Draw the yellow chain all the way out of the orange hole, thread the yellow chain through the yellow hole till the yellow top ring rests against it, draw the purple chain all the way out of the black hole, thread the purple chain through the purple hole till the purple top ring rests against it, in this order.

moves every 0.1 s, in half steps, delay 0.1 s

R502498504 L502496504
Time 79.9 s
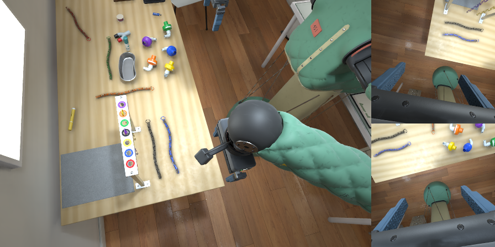C568 R531639409500600500478500598110e542600534 L533637283500600500478500597110e653601243

R503492502 L502492504
R503478502e494488491 L502478504e483482504
R502460504e494470491 L502460504e483462504
R502448504e494458491 L502446504e485450505
R502444504e495460490 L505442503e482454505
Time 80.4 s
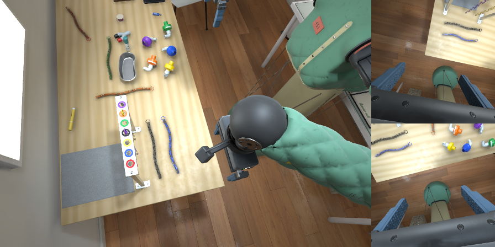C568 R531632409500600500478500598110e542594534 L533630283500600500478500597110e653594243

R502446504e495460490 L503444502e482456505
R502454504e494464491 L501454503e482458505
R501462503e492468490 L501462503e483458504
R502476501e491476492 L501474503e483466504
hold
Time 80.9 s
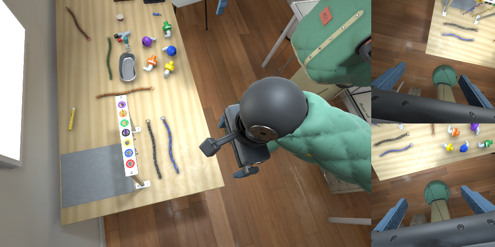C568 R531621409500600500478500598110e542583534 L533619283500600500478500597110e653583243

hold
hold
R502494504
hold
R502496504 L497500508500504500460
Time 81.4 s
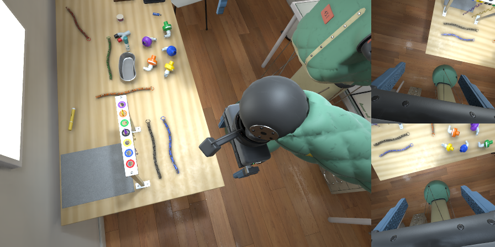C568 R531621409500600500478500598110e542582534 L533619283500600500478500597110e653583243

L485506516500510500460
L467516526500520500460
L450522534499528502460
L435532542500538500460
L423540553500546500471e404498539
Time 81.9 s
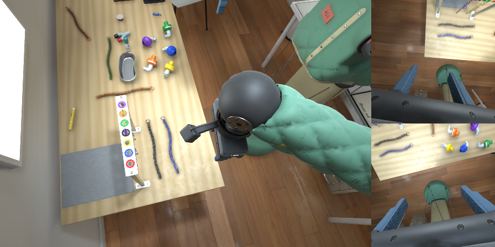C568 R531622409500600500478500598110e542583534 L523625289500600500498500600042e642583246

L413546558499552502500e396502545
L409546561499554502500e390508551
L409546561499554502500e387516554
L412546560499552502500e391522556
L412548560499554502500e390528561
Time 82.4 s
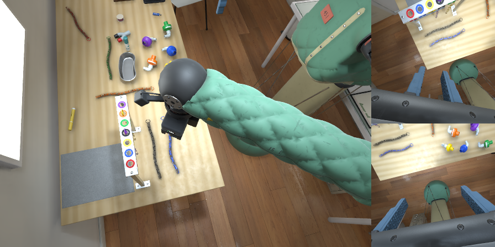C568 R531621409500600500478500598110e542582534 L499638304500600500545500590033e618584258

L410546559502552501500e394530566
L410546559502552501500e393534572
L409548561499554502500e391540578
L410548559499554502500e396544581
L409548561499554502500e395548590
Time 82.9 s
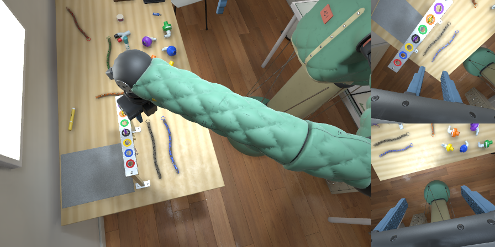C568 R531621409500600500478500598110e542582534 L475651319501600500581499559033e594591274

L415542555499550502500e405550589
L429536548499544502500e419546583
L447526535501532503500e437538569
L462518526501524503500e448532559
L476508515501516503500
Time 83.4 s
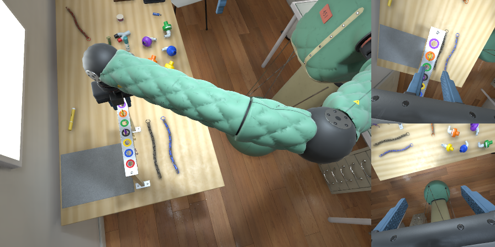C568 R531622410500600500478500598110e542582534 L457661330501600500596499526033e579599289

hold
hold
L503498499
hold
hold
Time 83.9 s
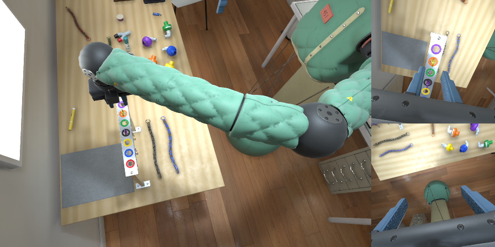C568 R531621410500600500478500598110e542582534 L455662331500600500597500524033e577599290

hold
L506492502
hold
hold
hold
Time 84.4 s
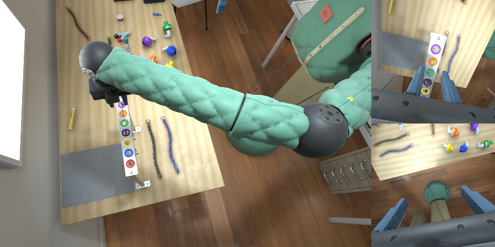C568 R531621410500600500478500598110e542582534 L456661331500600500597500524033e578599290

hold
L503532499
L504564498
L505576496498502499500e478552517
L502554497e477538521
L502530501e482528521
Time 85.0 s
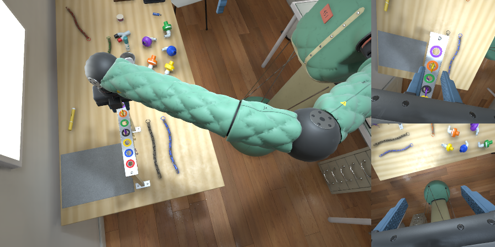C568 R531622409500600500478500598110e542582534 L456674330500600500597500523033e577605290

hold
hold
L504494500500500500467
hold
hold
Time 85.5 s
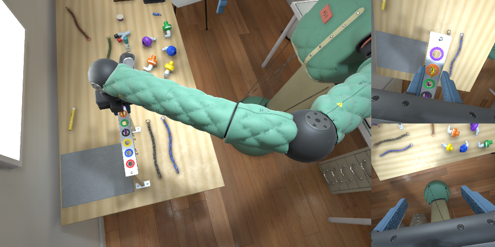C568 R531621410500600500478500598110e542582534 L456676331500600500597500523033e577606289

hold
hold
hold
hold
L504490500
L504482500
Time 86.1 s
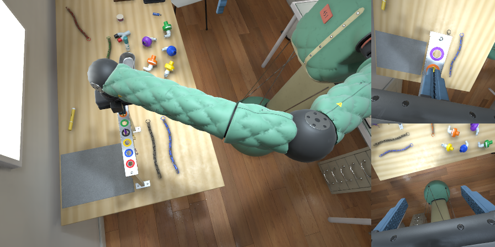C568 R531621410500600500478500598110e542582534 L456676331500600500597500523002e577606289

L503466499
L503452499
L503436502e487488525
L503428502e487480527
L502416501e488476530
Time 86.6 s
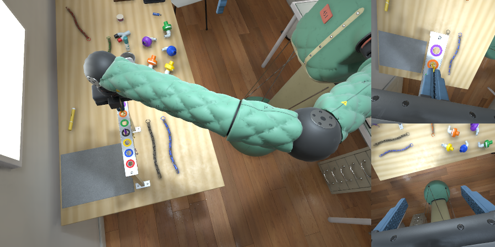C568 R531621409500600500478500598110e542582534 L456665331500600500597500523002e578600290

L503404499e487474532
L504394500e486474534
L504384500e485468538
L503386499e484466544
L502382501e482464550
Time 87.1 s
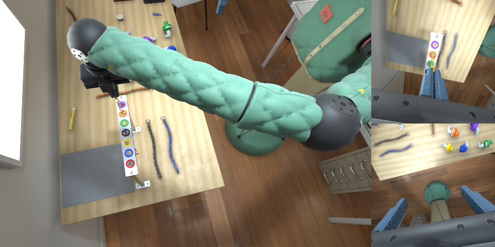C568 R531621410500600500478500598110e542582534 L456639331500600500597500523002e579588294

L503384502e484468551
L503384502e482470555
L503392499e481476556
L504400498e476476560
L506412494e476484556
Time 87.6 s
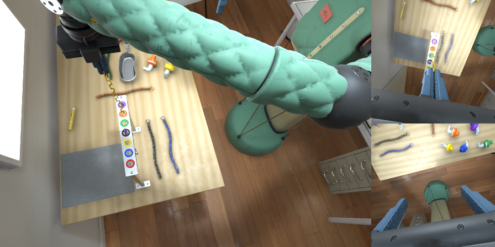C568 R531621410500600500478500598110e542582534 L456610331500600500597500523002e579576302

L508428488e481488549
L510442480
L511452471
L513464465
L513476461
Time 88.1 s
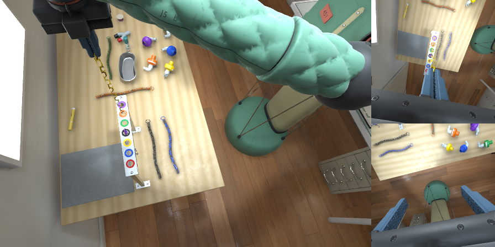C568 R531621410500600500478500598110e542582534 L457594326500600500597500523002e580571305

L515488455
L516496449
L517498447e492514502
L517498447e492512505
L515496455
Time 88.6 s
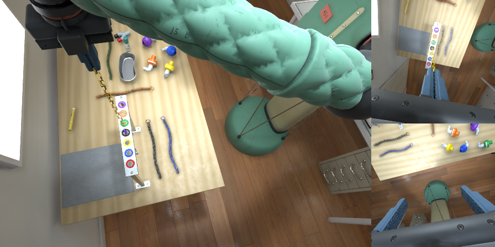C568 R531621409500600500478500598110e542582534 L460593314500600500597500523002e584571299

L514498464
L511496471
L511498476
L509500482
L508504488
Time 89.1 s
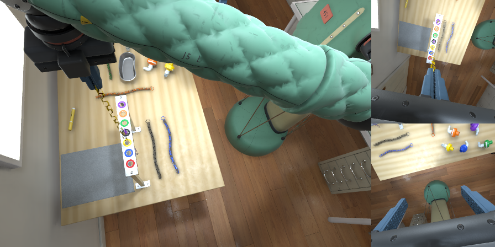C568 R531621409500600500478500598110e542582534 L462593305500600500597500523002e586572295

L506508494
L503510499
L503510502
L503510502
L504510500
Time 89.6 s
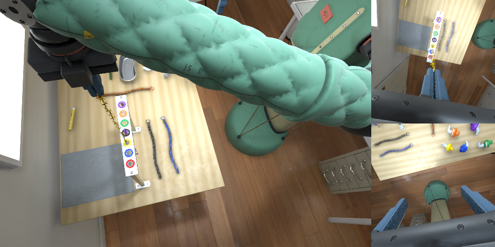C568 R531621409500600500478500598110e542582534 L462596303500600500597500523002e586573293

L503510502
L503508502
L503506502
L503506502e479510525
L505508503
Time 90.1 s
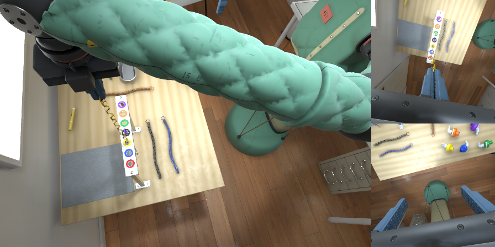C568 R531621409500600500478500598110e542582534 L462599303500600500597500523002e587574292

L505506503
L504508500
L503510499
L504514500
L503522502
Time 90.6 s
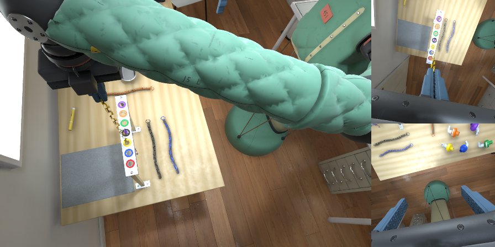C568 R531621409500600500478500598110e542582534 L462602304500600500597500523002e587575290

L504534500
L504552500
L504570500e482542498
L503592502502500501500e483548494
L502604501e482556491
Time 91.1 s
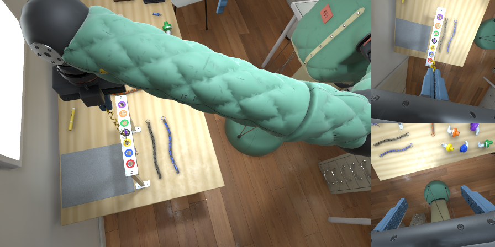C568 R531621409500600500478500598110e542582534 L462616304500600500597500523002e588582285

L502612501e479562492
L503612502e477562495
L504616500e479566496
L503614502e478564500
L503612502e476564504
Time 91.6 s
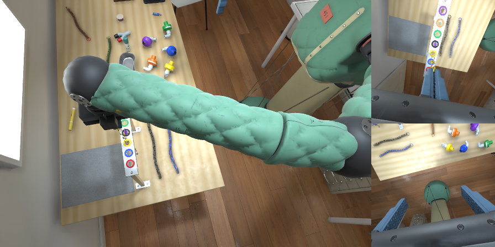C568 R531622409500600500478500598110e542582534 L462646303500600500597500523002e589595278

L503608502e474564507
L503594502e475560510
L502572501e474548514
L503552502e475538517
L502536504
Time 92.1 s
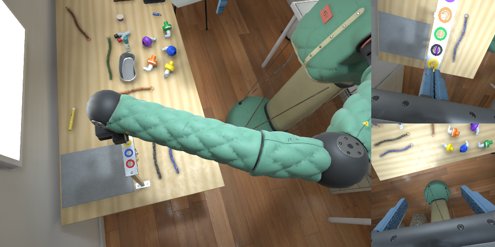C568 R531621409500600500478500598110e542582534 L462671303500600500597500523002e588605276

L502522504
L503510502
L503502502
hold
hold
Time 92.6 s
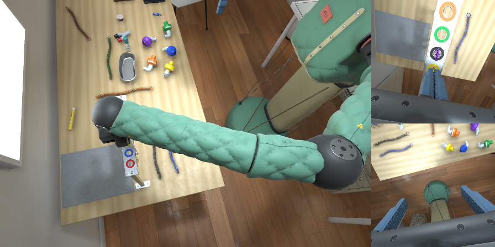C568 R531621409500600500478500598110e542582534 L462676304500600500597500523002e587607276

hold
hold
hold
hold
hold
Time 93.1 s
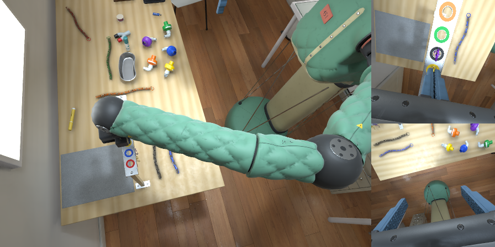C568 R531621409500600500478500598110e542582534 L462676304500600500597500523002e587607276

hold
hold
L503498499500500500531
hold
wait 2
L503496502
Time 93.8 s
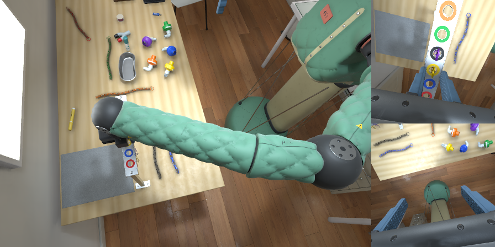C568 R531622409500600500478500598110e542582534 L462677303500600501597500523033e587607276

hold
L502490504
L502482504
L500474512
L499468521
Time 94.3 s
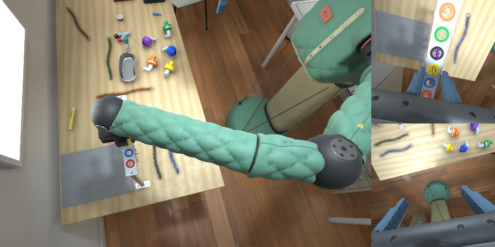C568 R531621409500600500478500598110e542582534 L462674304500600501597500523033e587606276

L496474533
L494490539e466506538
L494508536e466510538
L497518524e468520532
L500522512
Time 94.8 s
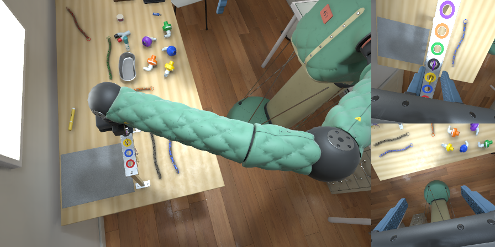C568 R531621410500600500478500598110e542582534 L460673312500600500597500523033e584605280

L501518506
L503508502
hold
hold
hold
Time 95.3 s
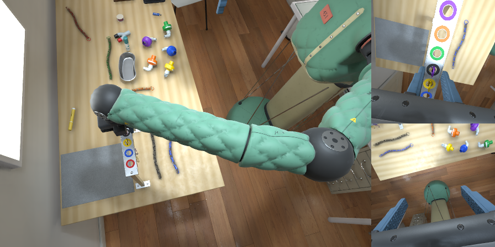C568 R531621409500600500478500598110e542582534 L460676312500600501597500523033e584607280

hold
L502498501
hold
L501498503
hold
hold
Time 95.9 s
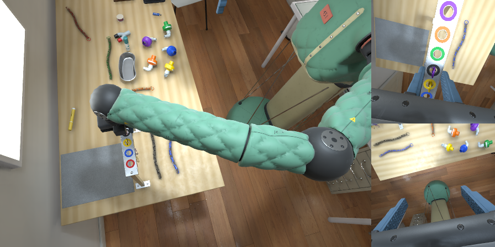C568 R531621409500600500478500598110e542582534 L460677313500600501597500523033e584607280

hold
L504496500498500499467
hold
hold
hold
hold
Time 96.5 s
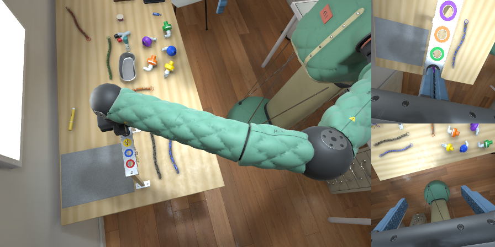C568 R531621409500600500478500598110e542582534 L460677312500600500597500523002e584607280

hold
L503492502
L503486502
L503474502
L503460502
L502444501
L502434501e484486525
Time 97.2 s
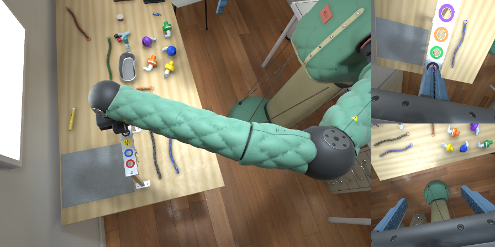C568 R531621409500600500478500598110e542582534 L460671313500600500597500523002e584604280

L503422502e486478526
L503410502e486472529
L503398502e484470533
L502390501e484468537
L503386502500500500500e480468539
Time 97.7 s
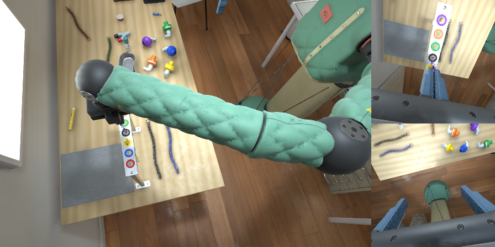C568 R531621409500600500478500598110e542582534 L460648313500600500597500523002e585593283

L503386502e479466544
L503384502e477466547
L502380501e473466554
L503386502e472470556
L503396502e472472558
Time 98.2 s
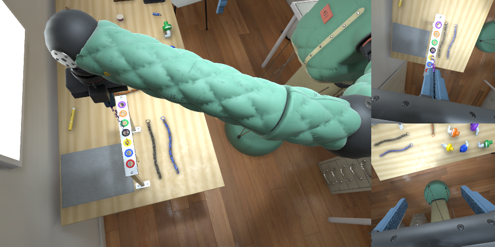C568 R531621409500600500478500598110e542582534 L460619313500600500597500523002e585581290

L502406504e471476560
L501420510e469482561
L500432519e468488562
L498446525
L497458531
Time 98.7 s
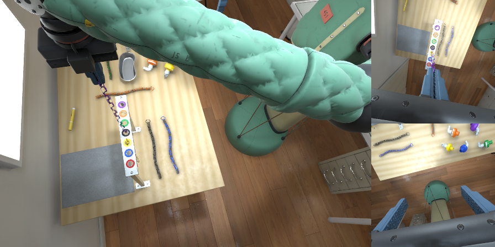C568 R531621409500600500478500598110e542582534 L460598315500600500597500523002e583572299

L496472536
L495482542
L493492548
L493496552
L492498554e463510562
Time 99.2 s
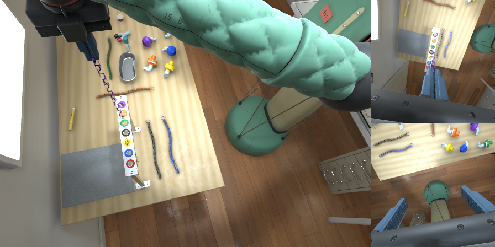C568 R531621410500600500478500598110e542582534 L457593326500600500597500523002e579571306

L493498548e466508561
L495496542
L497498531
L499498528
L500500519
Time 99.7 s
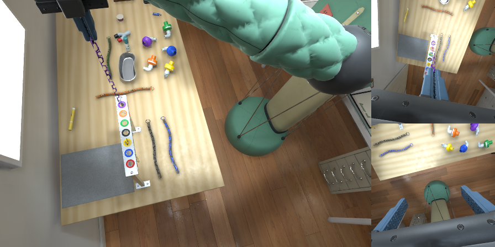C568 R531621410500600500478500598110e542582534 L454593337500600500597500523002e576570313

L501502513
L502506508
L504508505
L504510500
L507512497
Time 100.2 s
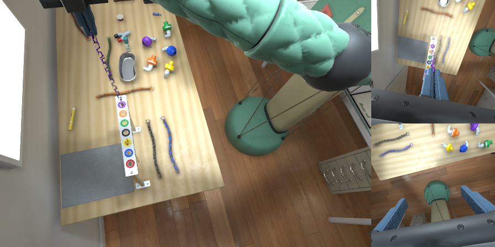C568 R531621410500600500478500598110e542582534 L454595340500600500597500523002e575571313

L505512496
L504510498
L504510498
L506508499
L506506499
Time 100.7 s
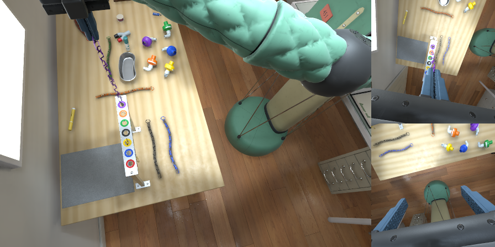C568 R531621410500600500478500598110e542582534 L454598340500600500597500523002e575573311

L504506500
L504508500
L506510499
L504510498
L504512498
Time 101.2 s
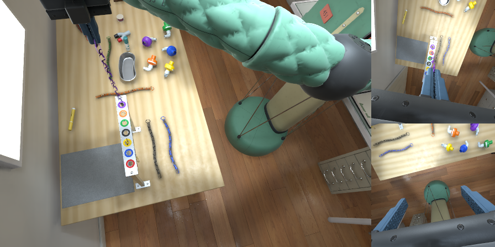C568 R531621410500600500478500598110e542582534 L454601340500600500597500523002e575574310

L504518500e483518520
L506526499
L506540499
L504560498
L504582498e481550497
